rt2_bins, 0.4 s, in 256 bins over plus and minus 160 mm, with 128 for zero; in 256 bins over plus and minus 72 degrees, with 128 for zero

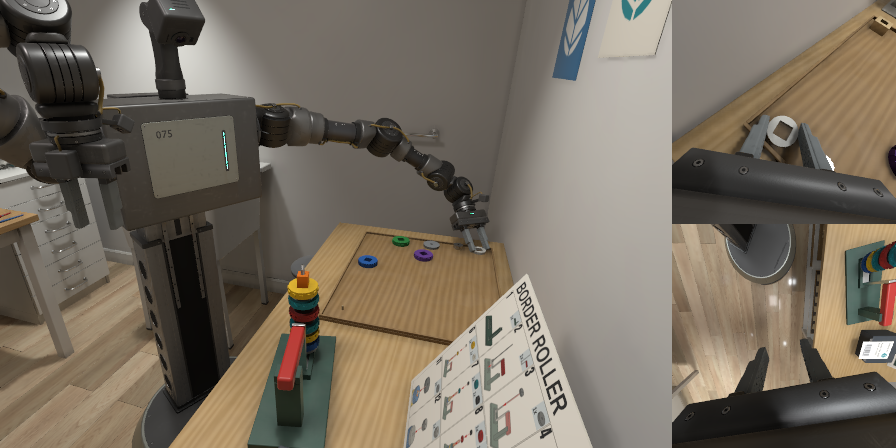R 360 -260 1153, 0 0 -100, 74 67 0, 45. L 540 705 844, 65 -34 -68, -46 -89 0, 41. Camera 992 -359 1377, -66 63 -40, 69 73 1

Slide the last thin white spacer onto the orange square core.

0 128 128 128 128 128 128 151 128 128 142 128 128 128 185
